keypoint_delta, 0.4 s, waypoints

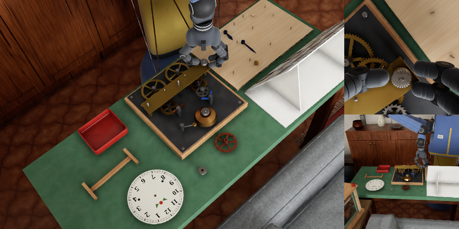R 13 1018 848, 0 100 1, 100 0 -3, 30, tips 0 -28 159, 15 24 160, -15 25 160. Camera 1929, -8 84 53, 100 10 0

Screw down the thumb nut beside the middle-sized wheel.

R501500500514500468484500530t500502500i500500500m500500500
